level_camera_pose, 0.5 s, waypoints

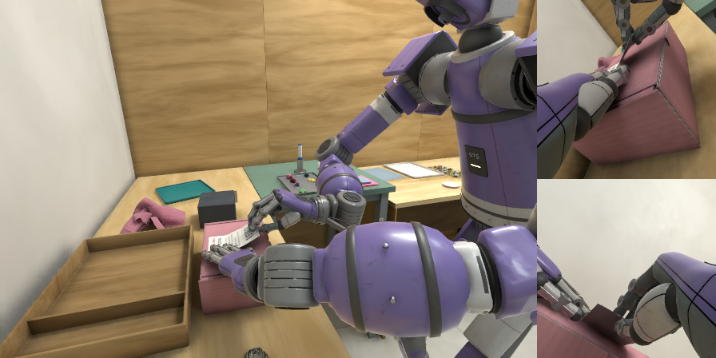R -39 279 543, -85 50 -16, -49 -87 -9, 0, tips 15 40 124, 24 53 125, 6 53 125, -10 43 56. L -66 363 433, -23 94 27, 51 35 -78, 32, tips 55 -104 75, 27 -146 94, 4 -156 99, -18 -146 96. Base. Camera 387, -1 30 95, 100 4 0
R490570386415550484451413491000t500500500i500500500m500500500r500500500 L483591358477594527551535422032t500500500i500500500m500500500r500500500 B500500500

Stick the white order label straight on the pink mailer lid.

R490570386415550484451413491014t500492500i500507500m500507500r500499505 L484593358480595524552531420017i501507507m501506508r501504504
